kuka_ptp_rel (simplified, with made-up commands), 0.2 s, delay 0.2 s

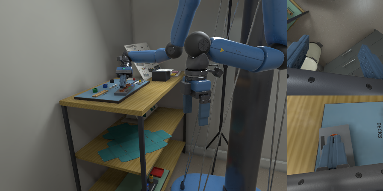R joints 44 10 78 48 -104 76, 451 -351 921, 31 70 -64, 91 -41 0, 1. L joints 0 -23 129 0 -106 0, 288 215 939, 0 0 -100, 0 100 0, 94. Torso joints 795. Base. Camera 578 749 1200, -21 -93 -30, -97 24 -5

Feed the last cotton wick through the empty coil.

R: PTP_REL {A1 -0.33, A2 -0.07, A3 0.08, A4 0.08, A5 0.23, A6 0.24}
R: GRIP(0.0)
L: PTP_REL {A1 -0.07, A2 -0.02, A3 0.03, A4 -0.01, A5 -0.01, A6 0.06}
